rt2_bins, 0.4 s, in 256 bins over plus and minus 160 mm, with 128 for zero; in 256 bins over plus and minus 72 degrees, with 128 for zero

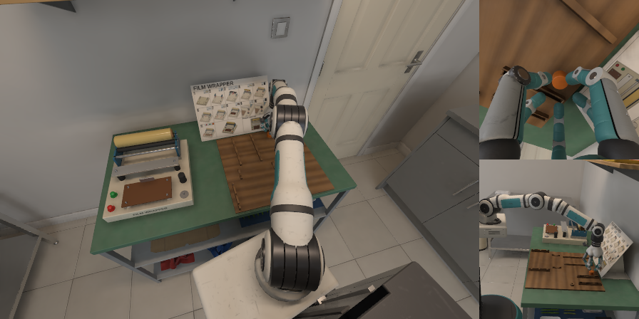R 684 -386 66, 0 1 -100, 84 -54 0, 45, tips 0 -31 146, 28 -9 146, 18 25 146, -18 24 146, -29 -9 146. Base. Camera 11 150 819, 57 -29 -77, -45 -89 0

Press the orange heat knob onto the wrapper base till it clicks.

0 129 128 103 128 128 128 182 128 128 128 128 128 128 128 128 128 128 128 128 128 128 128 128 128 128
